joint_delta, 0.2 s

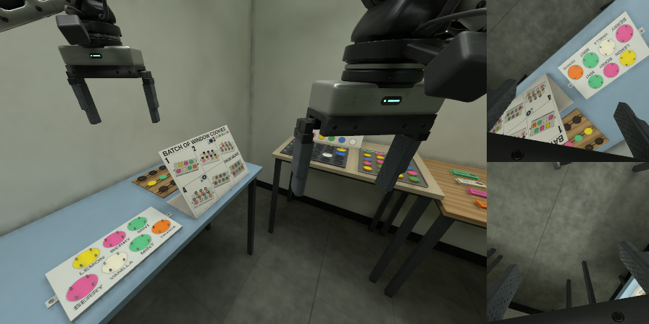R joints 111 42 -66 115 -56 115 -95, 304 -153 400, 0 0 -100, 0 100 0, 110. L joints 121 28 -91 59 -72 115 -145, 503 209 446, 0 0 -100, 0 100 0, 110. Torso joints 480. Base. Head -5 28. Camera 130 -7 531, 88 -7 -47, -8 -100 0

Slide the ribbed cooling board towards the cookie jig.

R499500499498499501498500 L499498499495499501498500 B548500498
